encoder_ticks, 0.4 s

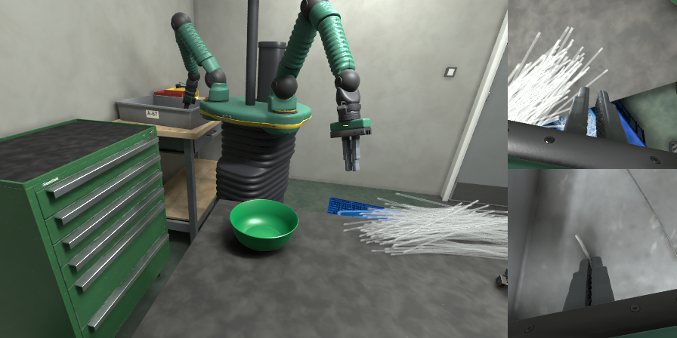R joints 70 32 -47 136 77 39 51, -5 -531 941, 19 -22 -96, -78 -63 0, 3. L joints 61 22 2 119 -2 19 111, 302 585 1003, 18 28 -94, -18 -93 -31, 12. Torso joints 698. Base. Camera 1106 750 1310, -77 -51 -39, -57 82 4
2848,2416,1516,3596,2921,2491,2623,3,2737,2303,2076,3406,2030,2262,3313,12,698,0,0,2048

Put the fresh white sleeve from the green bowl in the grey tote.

2876,2454,1553,3595,2990,2486,2561,0,2736,2304,2076,3406,2030,2261,3313,12,698,0,0,2048
